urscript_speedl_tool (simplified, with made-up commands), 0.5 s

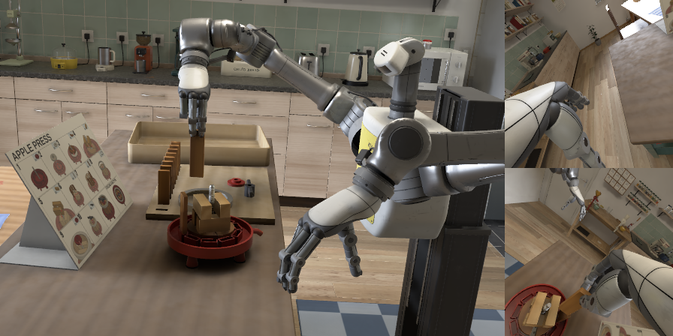R -108 312 1234, 0 100 -1, 2 -1 -100, 6, tips 17 40 134, 25 62 135, 6 61 135, -11 46 60. L 131 414 771, 0 100 0, 92 0 38, 104, tips 9 10 133, 25 -112 135, 6 -113 135, -11 -113 131. Camera 625, 2 31 95, 100 -6 0

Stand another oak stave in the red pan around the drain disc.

right: speedl(in_tool([0.062, 0.121, 0.027, 0.00, 0.00, 0.00]), a=5)
right: rq_move(255)
right: set_thumb([0.000, 0.000, 0.000])
right: set_index([0.000, 0.000, 0.000])
right: set_middle([0.000, 0.000, 0.000])
right: set_ring([0.000, 0.000, 0.000])
left: speedl(in_tool([-0.001, 0.000, 0.000, 0.00, 0.00, 0.00]), a=5)
left: rq_move(0)
left: set_thumb([0.000, 0.000, 0.000])
left: set_index([0.000, 0.000, 0.000])
left: set_middle([0.000, 0.000, 0.000])
left: set_ring([0.000, 0.000, 0.000])
